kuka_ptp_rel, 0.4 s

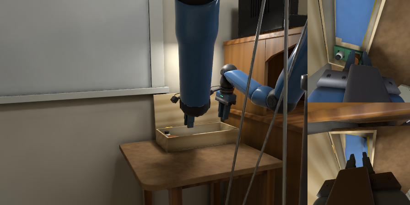R joints -2 23 91 -1 -102 84, 609 -199 854, 22 -1 -98, -97 -13 -21, 24. L joints -25 29 80 -4 -99 -67, 592 -2 837, 18 -1 -98, -98 0 -18, 24. Torso joints 629. Base. Camera -437 484 1107, 95 -29 -14, -30 -95 -3

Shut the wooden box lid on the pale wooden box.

R: PTP_REL {A1 -2.12, A2 0.77, A3 6.59, A4 -1.44, A5 -2.46, A6 -13.73}
L: PTP_REL {A1 2.30, A2 -6.12, A3 11.76, A4 -0.31, A5 -4.93, A6 -2.84}
